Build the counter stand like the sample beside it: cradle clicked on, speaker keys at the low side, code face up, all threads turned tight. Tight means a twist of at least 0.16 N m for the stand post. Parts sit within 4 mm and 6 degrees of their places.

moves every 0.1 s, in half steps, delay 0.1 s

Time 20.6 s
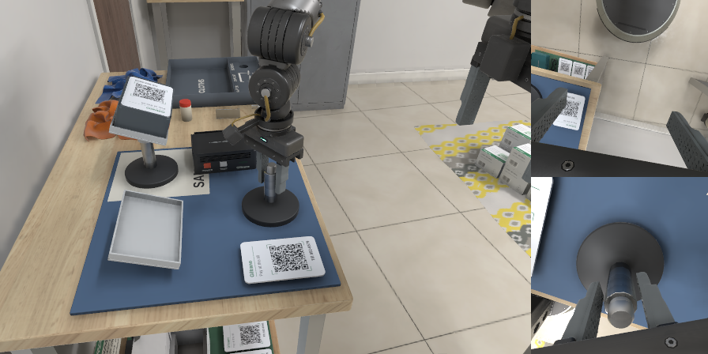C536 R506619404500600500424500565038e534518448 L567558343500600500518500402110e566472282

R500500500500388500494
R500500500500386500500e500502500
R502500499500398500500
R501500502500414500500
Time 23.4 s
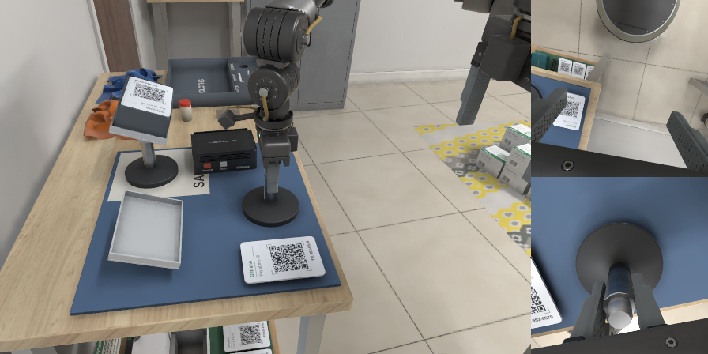C536 R506619404500600500498500600027e535526451 L567558343500600500518500402110e566472282

R502506499500612500500e500506500
R502506499500610500500e499498498
R502506499500612500500
R502506499500612500500
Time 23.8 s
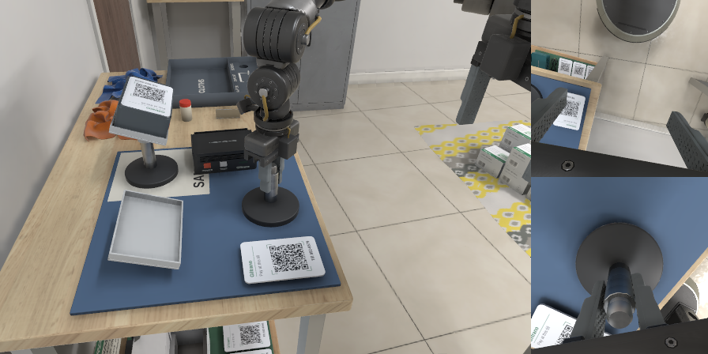C536 R506619404500600500568500573027e535527451 L567558343500600500518500402110e566472282

R502506499500612500500e499498498
R502506499500610500500
R502506499500612500500e500502500
R502506499500614500500
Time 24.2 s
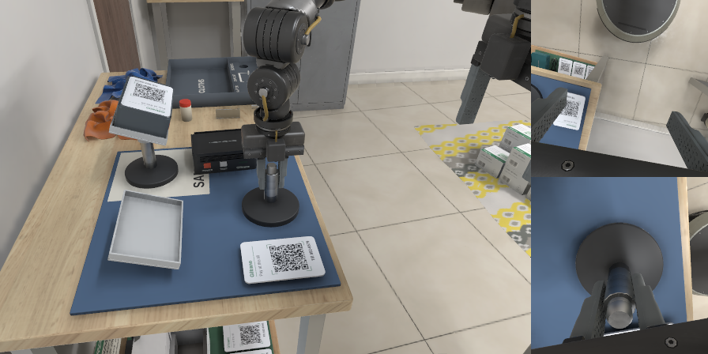C536 R506619404500600500600500505027e535527451 L567558343500600500518500402110e566471282

R502506499500612500500e499498498 Le501500497
R502506499500610500500
R502506499500610500500e500502500
R502506499500612500500
